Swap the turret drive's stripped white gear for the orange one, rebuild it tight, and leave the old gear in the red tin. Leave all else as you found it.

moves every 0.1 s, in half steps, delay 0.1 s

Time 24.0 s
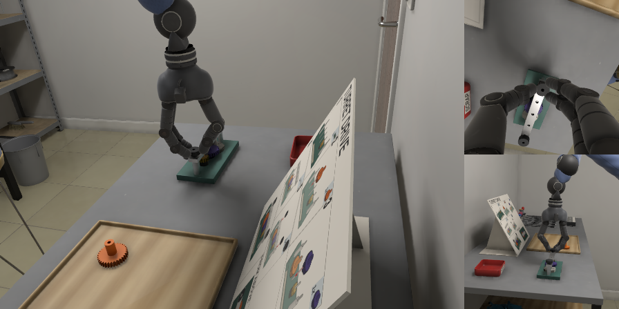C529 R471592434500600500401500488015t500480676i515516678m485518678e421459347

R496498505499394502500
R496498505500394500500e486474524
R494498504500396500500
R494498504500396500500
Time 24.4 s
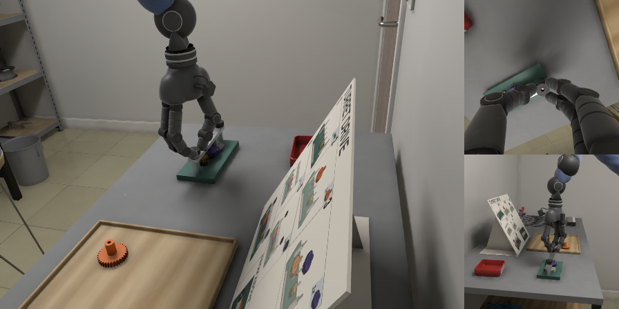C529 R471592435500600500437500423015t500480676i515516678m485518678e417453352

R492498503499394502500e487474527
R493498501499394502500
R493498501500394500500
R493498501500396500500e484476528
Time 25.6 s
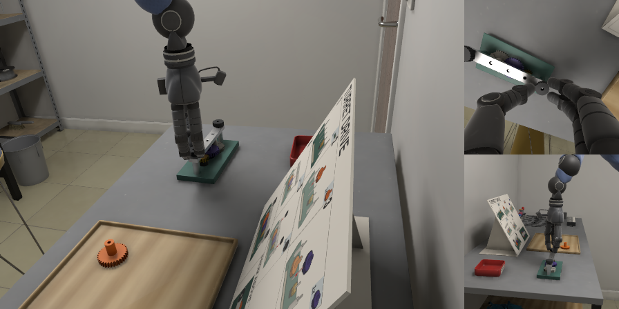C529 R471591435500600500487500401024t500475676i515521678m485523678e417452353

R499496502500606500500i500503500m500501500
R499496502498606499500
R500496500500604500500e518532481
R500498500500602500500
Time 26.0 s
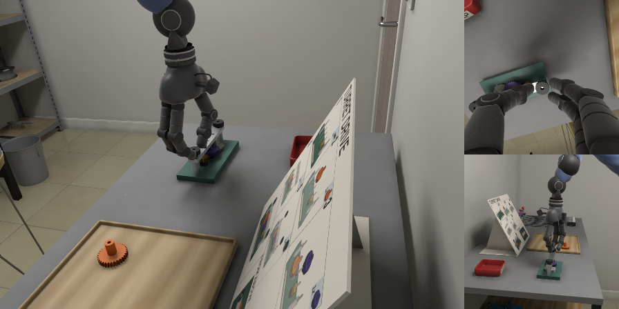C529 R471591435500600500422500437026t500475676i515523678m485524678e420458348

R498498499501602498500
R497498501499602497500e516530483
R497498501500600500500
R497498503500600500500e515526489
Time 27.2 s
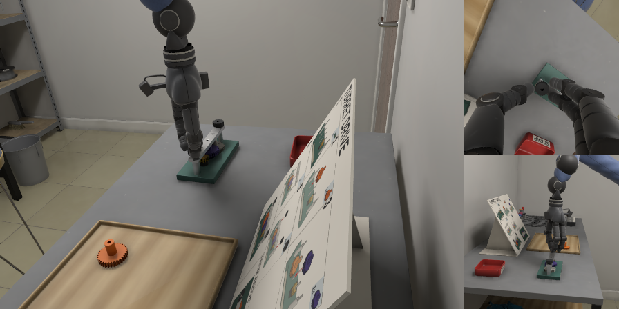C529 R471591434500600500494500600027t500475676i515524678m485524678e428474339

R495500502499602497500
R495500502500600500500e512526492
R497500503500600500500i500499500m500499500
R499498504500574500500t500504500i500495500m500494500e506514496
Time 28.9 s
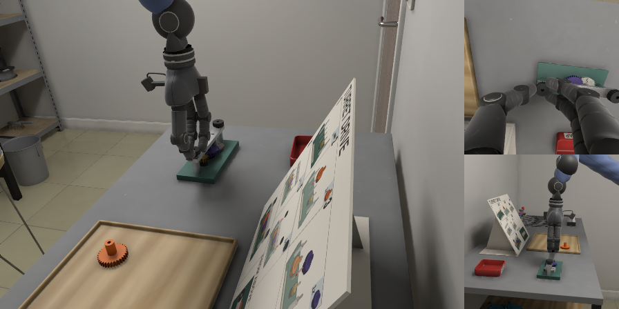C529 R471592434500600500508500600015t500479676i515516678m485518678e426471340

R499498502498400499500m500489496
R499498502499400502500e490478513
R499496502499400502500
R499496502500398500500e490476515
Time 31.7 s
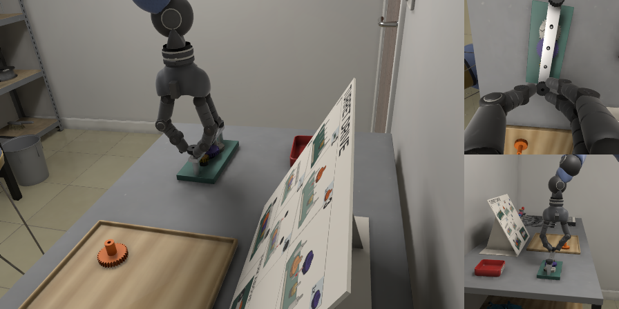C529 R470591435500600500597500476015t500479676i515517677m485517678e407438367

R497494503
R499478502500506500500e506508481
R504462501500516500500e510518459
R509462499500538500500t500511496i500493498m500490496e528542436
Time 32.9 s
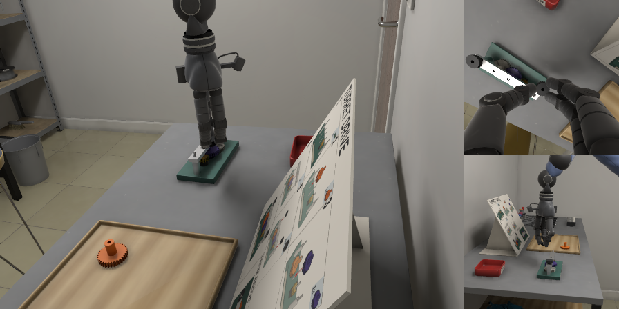C529 R483586432500600501503501400015t500480676i515517678m485517678e422460349

R541514495498608499500
R538514496499608497500
R537518493499606497500e531552493
R530520495501602498500e527548496
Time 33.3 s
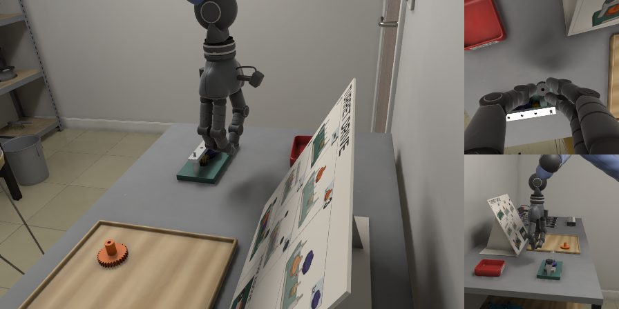C529 R492590431500600500431500427015t500480676i515517678m485517678e428470348

R523522496501596498500
R518520499499588497500e522540498
R513522499498578499500e517528505
R510524502501572498500e516528502
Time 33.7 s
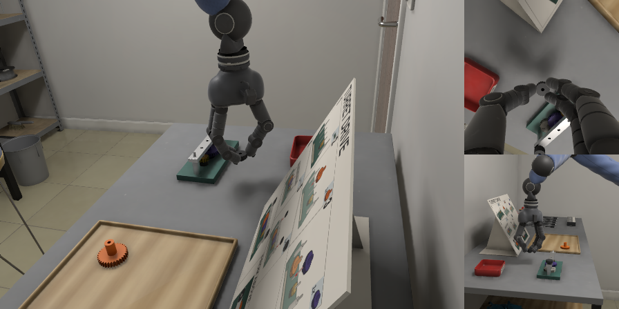C529 R497595430500600500401500486015t500480676i515517678m485517678e432477347

R506530500501568498500
R503534499501550498500
R500540500500530500500
R499534502500514500500
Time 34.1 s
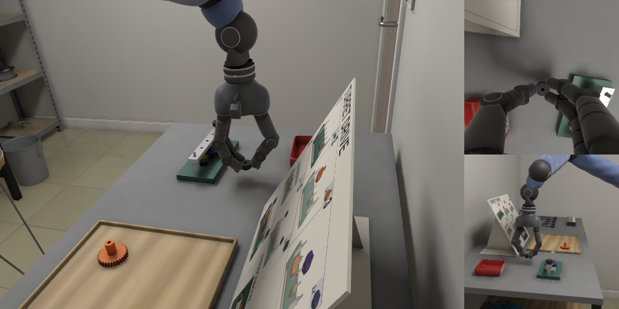C529 R499602429500600500404500528015t500480676i515517678m485517678e436484346

R499526504t500508497i500494498m500492497
R497512503
R497504501t500506498i500496499m500494498
Rt500502499i500498499m500498499
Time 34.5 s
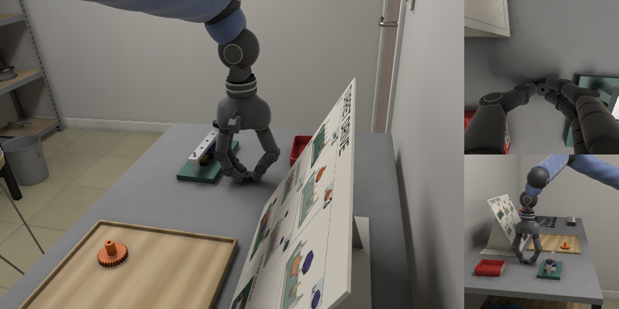C529 R499607429500600500405500532015t500479676i515517678m485517678e437487346

Rt500499500i500501500m500501500
Rt500498500i500502500m500502500
Rt500497500i500504500m500503500
Rt500496500i500504500m500504500
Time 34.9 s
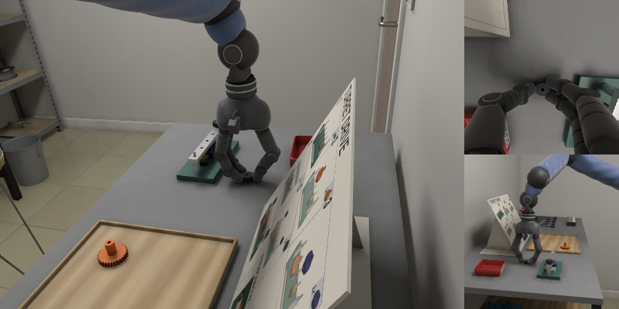C529 R499607429500600500405500531019t500477676i515519678m485519678e437487346

Rt500495500i500507500m500508500
Rt500498500m500506500
R497490503t500498500i500505500m500505500
R497474503498502499500
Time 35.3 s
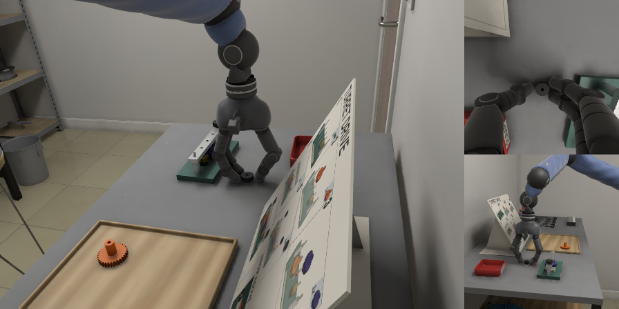C529 R499607429500600500405500531030t500472676i515525678m485525678e437487346

R499456504498512499500
R496440509500532500500e491478505
R494438515500550500500e493482506
R490446520500564500500e491470518
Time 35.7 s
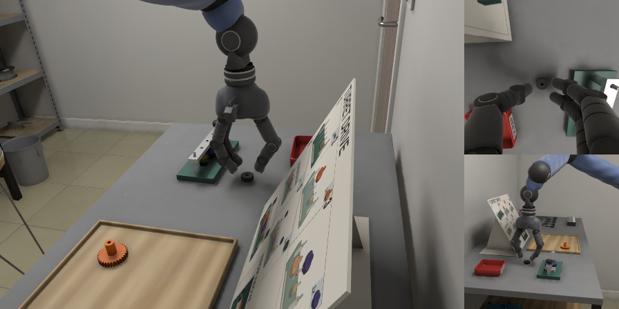C529 R499598430500600500411500546033t500472676i515527678m485527678e435482346

R489456528500574500500e493472523
R484458541500584500500e501488524
R481462553500590500500e511506526
R478470560500592500500e516514530
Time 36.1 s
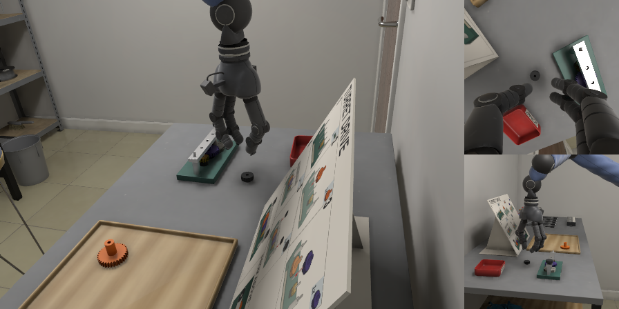C529 R496589437500600500449500586033t500472676i515527678m485527678e434478351

R474474565501592498500e518516535
R473476567501592498500e517516537
R472476569500590500500e518516540
R474476565500588500500e518516542
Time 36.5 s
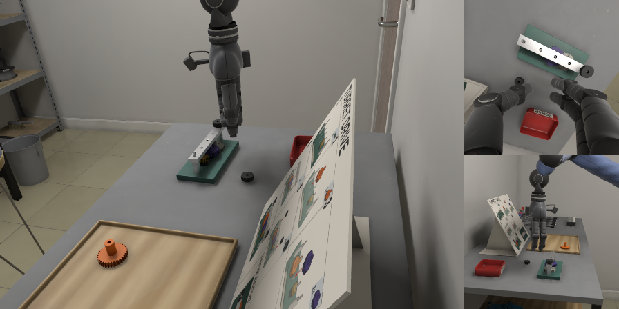C529 R491584450500600500513500599033t500472676i515527678m485527678e437481358

R475478561500586500500e513510542
R475480561500582500500e496476548
R475478561501578498500e478438560
R476486555501568498500e472434558
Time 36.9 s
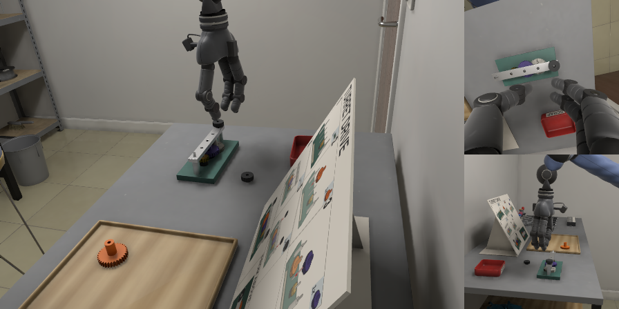C529 R486580463500600500567501574033t500472676i515527678m485527678e436475369

R479506546503550499500e483460547
R489522528502530501500e497490529
R495526513502514501500e506510511
R499520504
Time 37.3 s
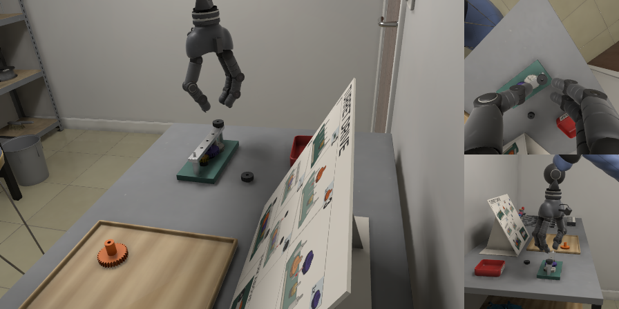C529 R483581471500600499587500549033t500472676i515527678m485527678e433470376

R497508501
hold
R497498503
hold
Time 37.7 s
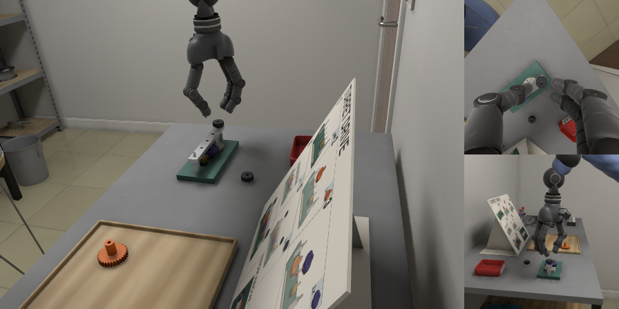C529 R483584471500600500587500549033t500472676i515527678m485527678e434471375

hold
hold
R496504500500506500500
R495510502500514500500
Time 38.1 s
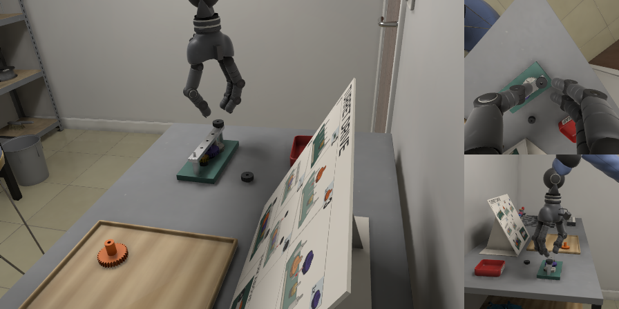C529 R483584471500600500587500549033t500472676i515527678m485527678e434471375

R495514502500520500500
R495516502498522499500
R496516500498520499500
R496516500500518500500
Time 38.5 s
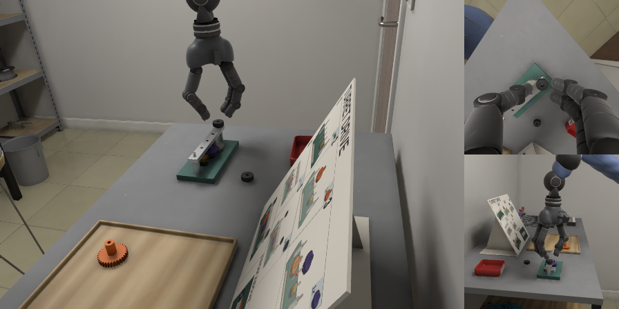C529 R482587471500600500593500536033t500472676i515527678m485527678e436475375

R497516501
R497518501t500503500i500496500m500496500
R497512503t500504500
R497504503500502500500i500495500m500496500
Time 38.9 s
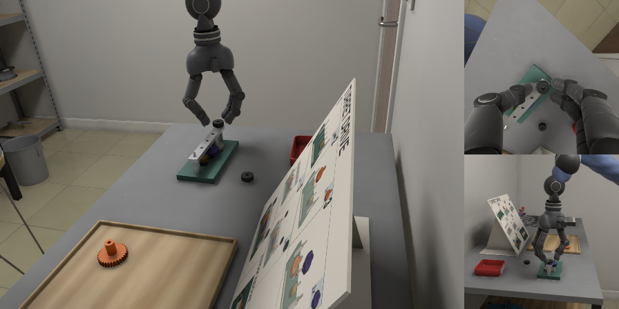C529 R482591471500600500595500530030t500473676i515526678m485525678e438477374

Rt500504500i500495500m500496500
Rt500504500i500495500m500496500e499498502
R499498502500498500500t500504500i500495500m500495500
Rt500504500i500495500m500501500
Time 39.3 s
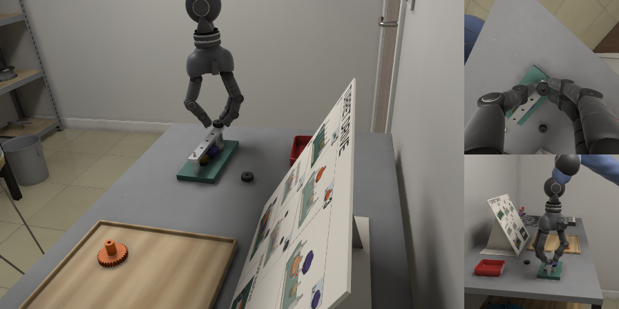C529 R482592471500600500596500529020t500478676i515520678m485522678e437477375

R497498501t500504500i500495500
Rt500502499i500498499m500497499
R497498501500494500500t500506497i500495497m500492498
R499498502500460500500t500505498m500493499
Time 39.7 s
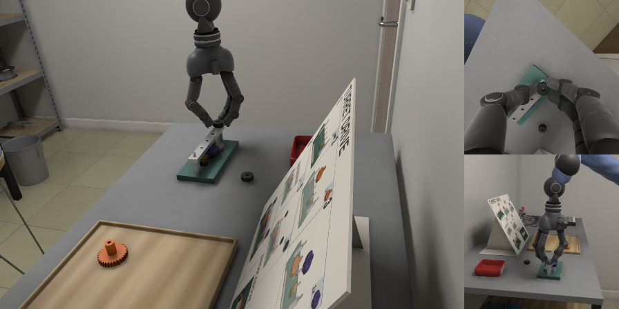C529 R482592471499600500595500530018t500480676i515519678m485522678e437477375

R498498499498422499500t500507497i500493497m500493498e489478511
R498498499498400499500t500508497i500493498m500493498
R499496502500396500500t500510496i500492497m500492497e484468517
R500498500500396500500t500511496i500491497m500491497
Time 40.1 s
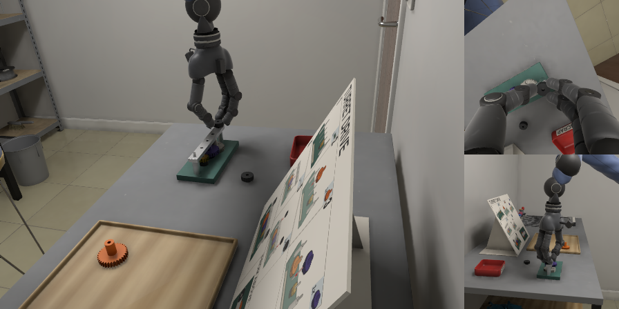C529 R482592470500600500565500576016t500480676i515518677m485520678e434471377

R500498500500398500500t500513495i500491497m500490497e481468520
R499498502499396502500
R499498502499394502500e481468527
R499498502500394500500
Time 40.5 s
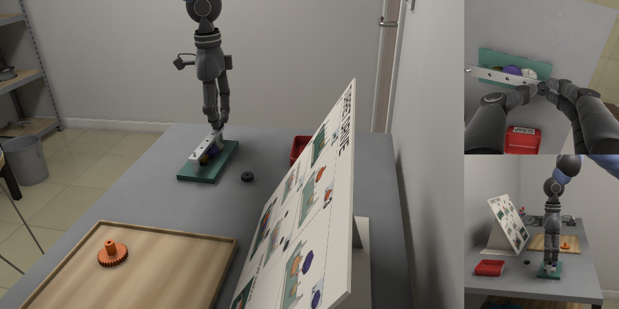C529 R482592470499600500496500600015t500480676i515517677m485519678e430463381

R499498504500392500500e478466528
R499498504500392500500
R499498504500392500500e476468533
R499498504500392500500
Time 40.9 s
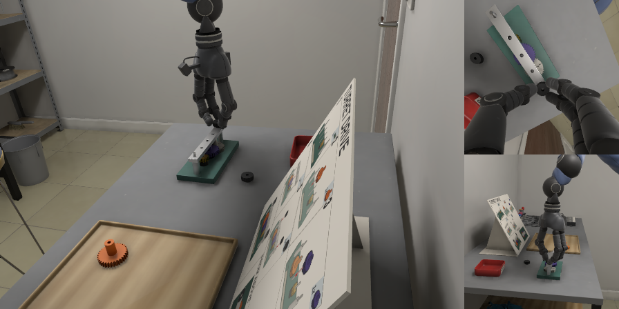C529 R483592470500600500427500568015t500480676i515516677m485519678e424456387

R498498506500392500500
R498498506500392500500e476472538
R496498505500390500500
R496498505500388500500e471472546
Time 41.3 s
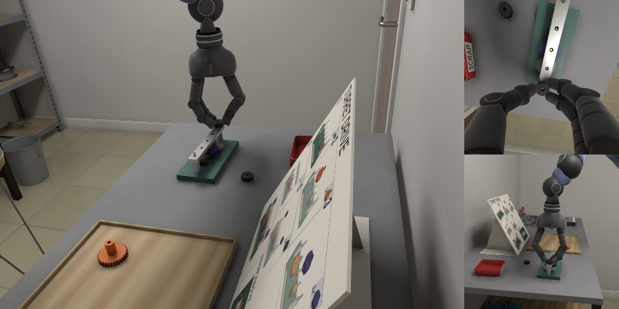C529 R483592471500600500400500497015t500480676i515517677m485519678e418449395

R496498505499388502500
R494498504499388502500
R494498504500390500500e475480546
R492498503500394500500
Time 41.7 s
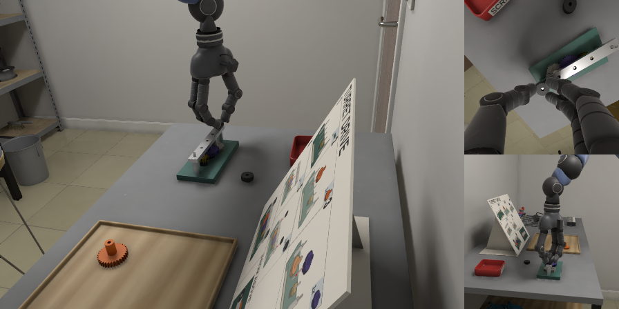C529 R483592471500600500433500426015t500480676i515517677m485518678e411443404

R492498503500398500500e487494527
R493500501499400502500e501504507
R494498500499402502500e506506500
R493500501500402500500e506506500
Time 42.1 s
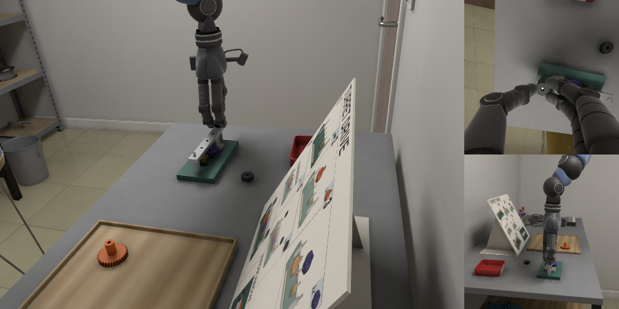C529 R483592471500600500501500400015t500480676i515517677m485518678e409441408

R493500501500402500500e506506500
R494498500499402502500e506506500
R494500500499402502500e506506500
R494500500500402500500e506506500
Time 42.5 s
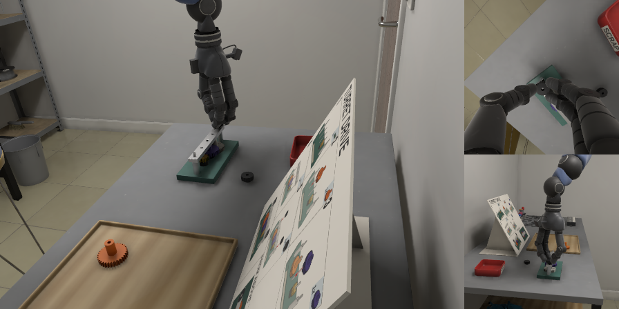C529 R482592471500600500566500425015t500480676i515517677m485518678e408441407

R494498498498402499500t500512495i500492497m500492497e507506499
R496500499498426499500t500506498i500496499m500496499e510510496
Rt500499500i500499500m500499500e515512489
Rt500498500i500501500m500501500
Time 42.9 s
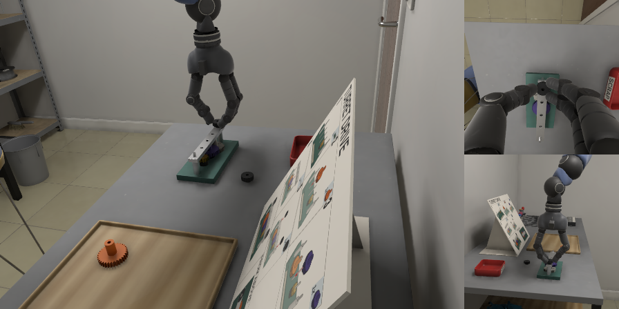C529 R482592471500600500597500474016t500480676i515517678m485519678e409441406

Rt500497500i500502500m500502500
Rt500497500i500503500m500503500
hold
Rt500499500
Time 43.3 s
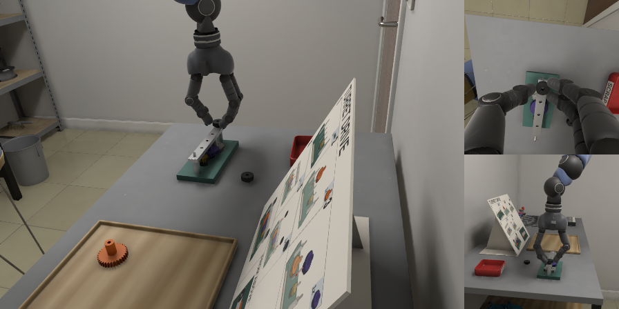C529 R482592471500600500597500474022t500477676i515520678m485522678e410441406

R499496502500528500500t500501500
R499496504500570500500t500501500e536530459
R499496504500600500500
R499498502500610500500
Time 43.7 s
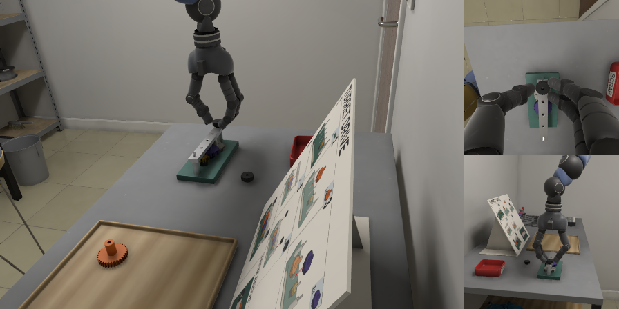C529 R482592471500600500584500445022t500477676i515521678m485523678e415445399

R499496502500612500500
R499496504500610500500t500499500i500501500m500501500
R500496504498610499500
R499498502498608499500i500502500
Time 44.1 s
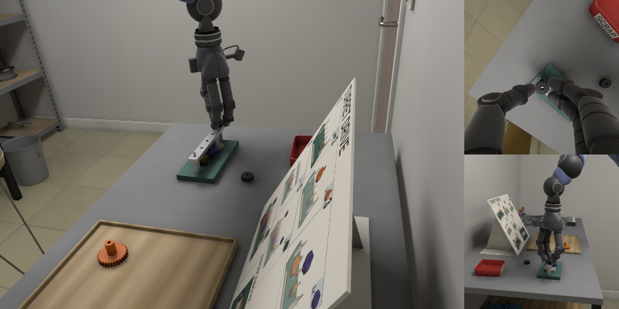C529 R482591471500600500519501402023t500477676i515522678m485523678e422453390

R501498503499608497500t500499501e529538475
R500498500501608498500
R499498502500608500500t500499500i500501500
R500498500500608500500t500499500e528540479
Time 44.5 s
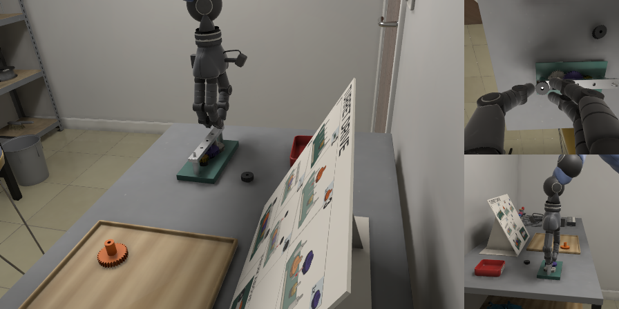C529 R483591471500600500444500417025t500475677i515523678m485523678e428460383

R497500501500608500500
R497498501498606499500
R498498499500606500500m500501500e524540484
R499498502501604498500
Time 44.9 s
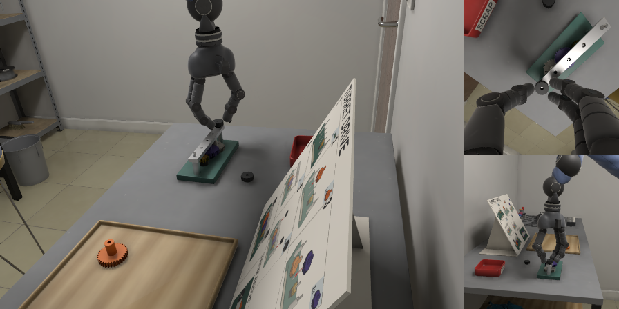C529 R483591471500600500402500481026t500475677i515524678m485523678e433468379

R497498501501604498500
R496498499500604500500e522538487
R498498499500604500500
R497498501500602500500
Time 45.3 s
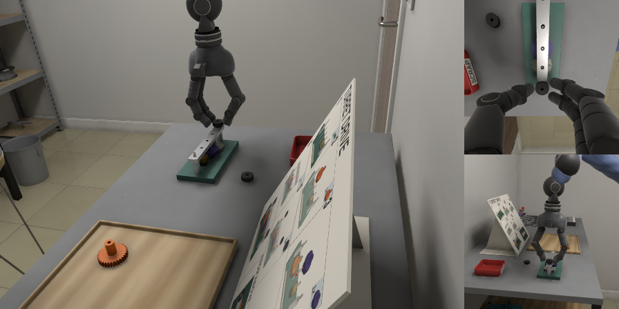C529 R483591470500600500415500553027t500475677i515524678m485524678e437475375

R495498502500602500500e517536494
R495498502500604500500
R497498503500604500500
R497500501500604500500e516536493
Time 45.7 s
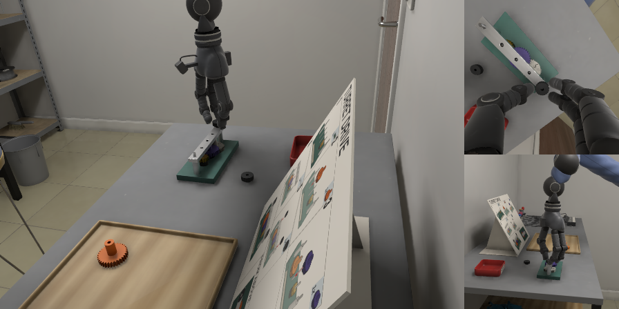C529 R482591470500600500474500597027t500475677i515524678m485524678e440482372

R497500501500602500500
R495500502498600499500
R494500504500598500500e512530496
R496500505501598498500
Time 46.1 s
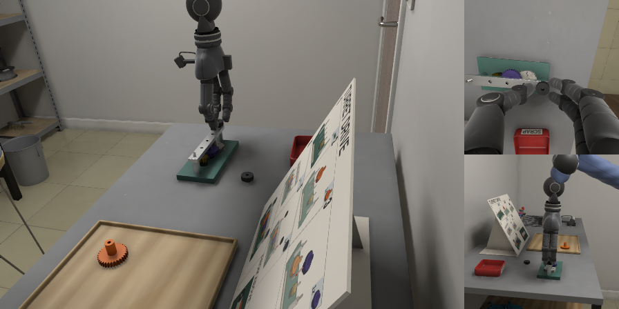C529 R482592470500600500546500589027t500475677i515524678m485524678e442488371

R499498504501578498500t500505500i500495500m500494500e507518499
R497498501500540500500e500500504
Rt500505500i500495500m500494500
Rt500499500i500495500m500499500
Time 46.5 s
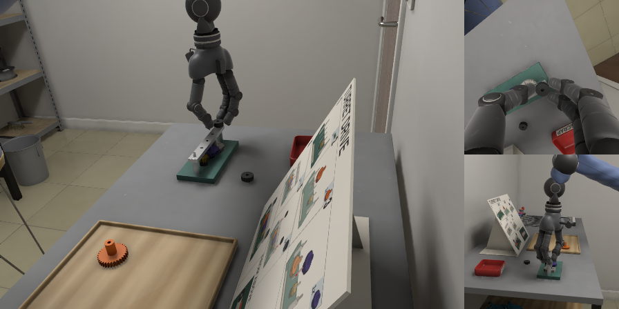C529 R482592470500600500580500561020t500478677i515520678m485521679e443489371

Rt500499500i500495500m500499499
Rt500502500i500499500m500497499
Rt500508498i500496498m500493498
R497498501500478500500t500512496i500493497m500490497e493480508
R497498501500440500500i500492497m500490497
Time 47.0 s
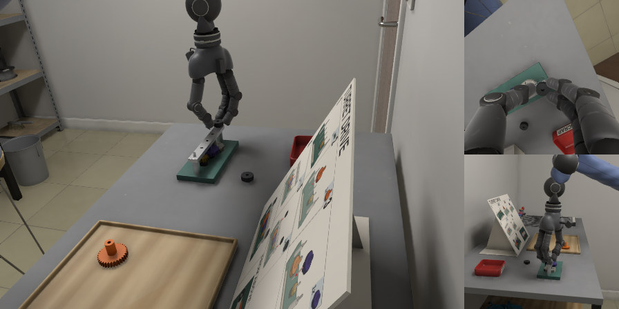C529 R482592470500600500578500562017t500479677i515517678m485520679e442487371

R499498502498410499500t500511496m500490497e487466512
R500498500500400500500t500512495i500492497m500489496
R499498502500398500500t500514495i500490497m500488496e488470513
R499498502499398502500t500515494i500490496m500487495
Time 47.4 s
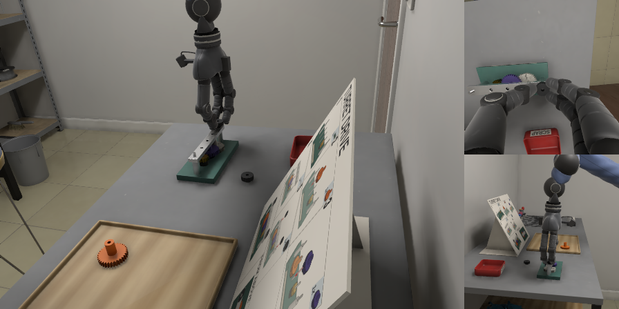C529 R482592470500600500527500596016t500480677i515517678m485519678e439480373

R499498502497396501500
R499498502500396500500e485470516
R499498502500394500500m500488496
R499498504500394500500
